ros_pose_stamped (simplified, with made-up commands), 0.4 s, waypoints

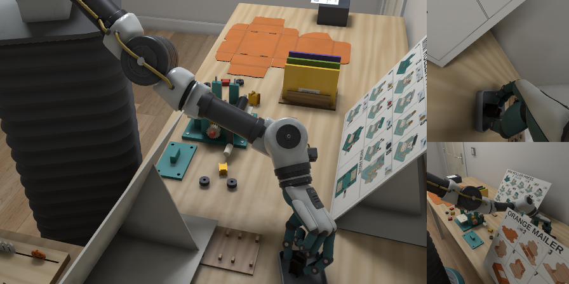R 438 -685 34, -38 -32 -87, 64 -77 0, 30, tips 14 24 124, 24 69 125, 6 70 125, -10 40 63, -21 39 57. Base. Camera 203 -1188 720, 12 78 -61, 99 -16 -1
pose: {position: {x: 0.4375, y: -0.6853, z: 0.0339}, orientation: {x: 0.908, y: 0.331, z: -0.244, w: 0.087}}
gripper: {position: 0.0300}
thumb: {thumb_x: 0.0145, thumb_y: 0.0244, thumb_z: 0.1240}
index: {index_x: 0.0238, index_y: 0.0691, index_z: 0.1252}
middle: {middle_x: 0.0059, middle_y: 0.0696, middle_z: 0.1253}
ring: {ring_x: -0.0099, ring_y: 0.0404, ring_z: 0.0626}
little: {little_x: -0.0212, little_y: 0.0395, little_z: 0.0565}
base: {forward: 0.0000, left: 0.0000, turn_left: 0.000}

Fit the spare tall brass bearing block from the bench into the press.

pose: {position: {x: 0.4379, y: -0.6860, z: 0.0373}, orientation: {x: 0.907, y: 0.330, z: -0.245, w: 0.089}}
thumb: {thumb_x: 0.0144, thumb_y: 0.0245, thumb_z: 0.1240}
index: {index_x: 0.0237, index_y: 0.0690, index_z: 0.1252}
middle: {middle_x: 0.0058, middle_y: 0.0698, middle_z: 0.1253}
ring: {ring_x: -0.0099, ring_y: 0.0404, ring_z: 0.0646}
little: {little_x: -0.0212, little_y: 0.0395, little_z: 0.0585}
base: {forward: -0.0002, left: 0.0003, turn_left: 0.000}
